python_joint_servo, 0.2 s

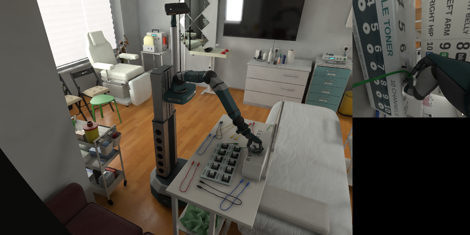R joints 26 68 69 -10 -55, 738 -357 975, 17 -64 -75, 97 25 0, 3, tips 17 34 105, 18 61 106, 6 43 72. Torso joints 798. Base. Camera 769 -1611 1915, -37 79 -49, 91 41 -3
arm.servo_j([0.459, 1.185, 1.202, -0.170, -0.966])
arm.gripper.move(0.003)
arm.move_thumb(0.017, 0.034, 0.105)
arm.move_index(0.018, 0.061, 0.106)
arm.move_middle(0.006, 0.043, 0.072)
torso.move(0.798)
base.move(0.000, 0.000, 0.000)

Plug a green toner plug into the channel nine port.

arm.servo_j([0.461, 1.189, 1.201, -0.171, -0.968])
arm.gripper.move(0.000)
arm.move_thumb(0.018, 0.037, 0.104)
arm.move_index(0.018, 0.058, 0.106)
arm.move_middle(0.006, 0.043, 0.069)
